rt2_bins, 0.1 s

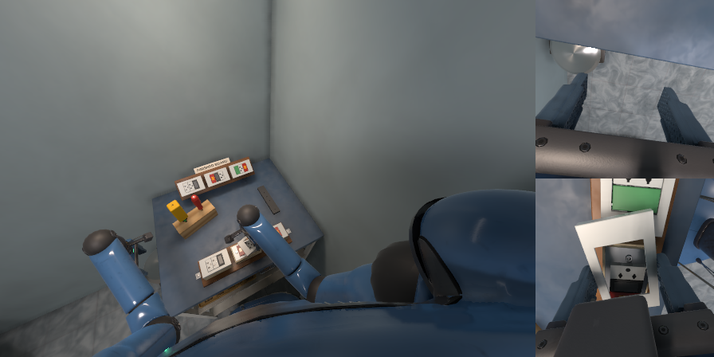R 387 -40 92, 0 -1 -100, -91 -42 0, 70. L 421 400 97, 0 0 -100, -99 -17 0, 82. Base. Camera 103 -21 850, 60 -18 -78, -28 -96 0

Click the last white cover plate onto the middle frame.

0 125 136 127 128 129 115 89 128 128 128 128 128 128 33 128 128 128
